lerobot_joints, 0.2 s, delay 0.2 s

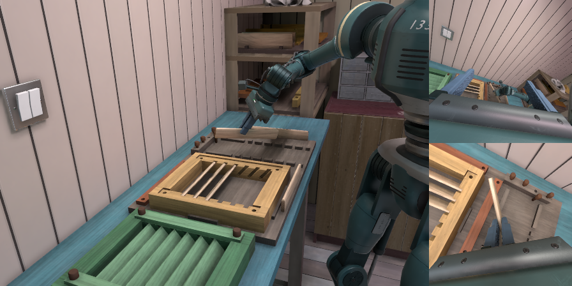R joints 17 65 -35 135 30 -91 50, 390 -327 124, 46 -26 -85, -3 -96 28, 8. L joints 82 43 -8 143 -89 84 67, 284 101 574, 60 -78 -18, -70 -62 35, 110. Torso joints 486. Base. Camera 713 720 529, -19 -90 -38, -97 22 -4
{"right_j1.pos": 16.7, "right_j2.pos": 65.5, "right_j3.pos": -35.3, "right_j4.pos": 134.8, "right_j5.pos": 29.7, "right_j6.pos": -91.2, "right_j7.pos": 50.3, "right_grip.pos": 7, "left_j1.pos": 82.0, "left_j2.pos": 43.5, "left_j3.pos": -8.2, "left_j4.pos": 143.0, "left_j5.pos": -88.8, "left_j6.pos": 84.3, "left_j7.pos": 66.7, "left_grip.pos": 100, "t1.pos": 486.1, "forward.pos": 0.0, "left.pos": 0.0, "turn_left.pos": 0.0}

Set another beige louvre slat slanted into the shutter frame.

{"right_j1.pos": 26.6, "right_j2.pos": 50.3, "right_j3.pos": -48.1, "right_j4.pos": 133.1, "right_j5.pos": 17.5, "right_j6.pos": -99.5, "right_j7.pos": 36.8, "right_grip.pos": 0, "left_j1.pos": 82.0, "left_j2.pos": 43.5, "left_j3.pos": -8.1, "left_j4.pos": 143.0, "left_j5.pos": -88.8, "left_j6.pos": 84.2, "left_j7.pos": 66.7, "left_grip.pos": 100, "t1.pos": 486.1, "forward.pos": 0.0, "left.pos": 0.0, "turn_left.pos": 0.0}
